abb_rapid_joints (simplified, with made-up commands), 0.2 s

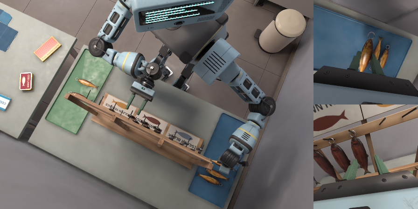R joints 89 2 -89 117 -21 -96 -98, 463 121 325, 95 30 -4, 30 -95 -6, 49. L joints -6 58 33 103 49 -91 -73, 310 649 83, 5 24 -97, 92 37 14, 30. Torso joints 430. Base. Camera 520 329 1447, -13 -13 -98, -71 70 0
T_ROB_R: MoveAbsJ [88.7,1.5,-88.6,117.3,-21.2,-96.0,-98.4], v10, fine, tool0;
T_ROB_R: g_MoveTo 48.7;
T_ROB_L: MoveAbsJ [-5.9,57.8,33.3,103.1,49.1,-91.1,-73.5], v10, fine, tool0;
T_ROB_L: g_MoveTo 29.9;
Set_torso [430.2];
Set_base [0.0,0.0,0.0];

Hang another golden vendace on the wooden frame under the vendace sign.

T_ROB_R: MoveAbsJ [84.3,5.0,-86.2,121.3,-19.6,-100.5,-96.2], v300, fine, tool0;
T_ROB_L: MoveAbsJ [-12.4,56.1,37.0,114.6,40.6,-93.0,-69.9], v300, fine, tool0;
T_ROB_L: g_MoveTo 28.0;
Set_base [0.0,-0.1,0.0];
